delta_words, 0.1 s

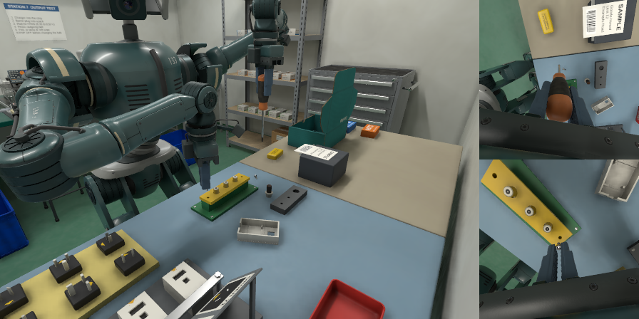R -89 328 550, -1 100 1, 34 1 -94, 8. L 68 147 766, 0 100 -1, 49 0 -87, 29. Base. Camera 413, 0 43 90, 100 1 0

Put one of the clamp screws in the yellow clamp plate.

R right 1 down 6 near 1 close 8 L right 0 close 29 B500500500
